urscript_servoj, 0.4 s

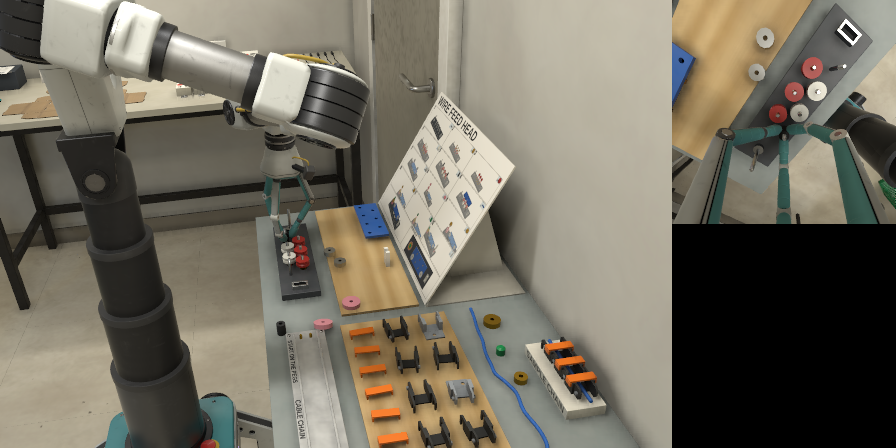R joints 71 15 -114 120 60 -74 -73, 316 85 43, -4 2 -100, -99 -11 3, 10, tips 0 -10 199, 9 6 199, -11 6 200. Torso joints 485. Camera 279 -1098 715, 11 87 -49, 99 -15 -5
servoj([1.2317, 0.2543, -1.9892, 2.0972, 1.0408, -1.3001, -1.2724])
rq_move(241)
set_thumb([0.000, -0.010, 0.199])
set_index([0.009, 0.006, 0.199])
set_middle([-0.011, 0.006, 0.200])
set_torso([0.485])

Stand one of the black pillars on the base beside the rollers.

servoj([1.2186, 0.2501, -1.9991, 2.0812, 1.0264, -1.2911, -1.2749])
rq_move(255)
set_thumb([-0.001, 0.002, 0.195])
set_index([-0.008, -0.002, 0.192])
set_middle([0.009, -0.005, 0.191])
